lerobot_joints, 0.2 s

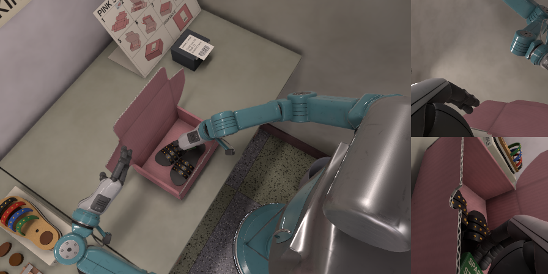R joints 44 18 -51 100 20 -72 -1, 535 -51 834, 26 -22 -94, 65 76 0, 30, tips 16 23 124, 22 67 126, 5 68 125. L joints 53 23 -6 66 112 -83 -111, 609 171 1054, 55 -73 -41, 41 66 -63, 96, tips 15 12 122, 21 -106 124, 4 -106 125. Torso joints 286. Base. Camera 266 246 1818, 22 -32 -92, -85 -53 -1
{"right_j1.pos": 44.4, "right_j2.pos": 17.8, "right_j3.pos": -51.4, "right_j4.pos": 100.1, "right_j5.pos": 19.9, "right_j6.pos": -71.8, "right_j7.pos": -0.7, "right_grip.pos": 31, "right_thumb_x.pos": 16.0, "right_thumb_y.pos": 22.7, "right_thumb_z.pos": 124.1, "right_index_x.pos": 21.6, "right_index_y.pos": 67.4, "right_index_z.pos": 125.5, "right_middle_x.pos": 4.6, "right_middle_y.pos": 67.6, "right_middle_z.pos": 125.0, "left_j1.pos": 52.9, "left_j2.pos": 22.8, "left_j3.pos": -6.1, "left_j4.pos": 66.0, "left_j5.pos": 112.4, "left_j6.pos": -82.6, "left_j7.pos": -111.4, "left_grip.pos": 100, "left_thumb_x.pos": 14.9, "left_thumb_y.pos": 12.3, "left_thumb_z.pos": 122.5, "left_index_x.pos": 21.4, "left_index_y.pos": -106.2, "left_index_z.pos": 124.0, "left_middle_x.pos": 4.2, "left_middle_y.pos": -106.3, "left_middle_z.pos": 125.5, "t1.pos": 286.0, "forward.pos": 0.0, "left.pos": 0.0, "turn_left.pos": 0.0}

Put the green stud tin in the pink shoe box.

{"right_j1.pos": 44.1, "right_j2.pos": 17.9, "right_j3.pos": -51.4, "right_j4.pos": 99.8, "right_j5.pos": 19.7, "right_j6.pos": -71.1, "right_j7.pos": -0.8, "right_grip.pos": 16, "right_thumb_x.pos": 17.3, "right_thumb_y.pos": 38.5, "right_thumb_z.pos": 120.2, "right_index_x.pos": 21.0, "right_index_y.pos": 57.6, "right_index_z.pos": 123.1, "right_middle_x.pos": 4.7, "right_middle_y.pos": 61.7, "right_middle_z.pos": 122.8, "left_j1.pos": 52.9, "left_j2.pos": 22.8, "left_j3.pos": -6.1, "left_j4.pos": 66.0, "left_j5.pos": 112.5, "left_j6.pos": -82.6, "left_j7.pos": -111.5, "left_grip.pos": 100, "left_thumb_x.pos": 14.9, "left_thumb_y.pos": 12.6, "left_thumb_z.pos": 123.6, "left_index_x.pos": 21.3, "left_index_y.pos": -105.4, "left_index_z.pos": 124.8, "left_middle_x.pos": 4.3, "left_middle_y.pos": -106.5, "left_middle_z.pos": 125.5, "t1.pos": 286.0, "forward.pos": 0.0, "left.pos": 0.0, "turn_left.pos": 0.0}
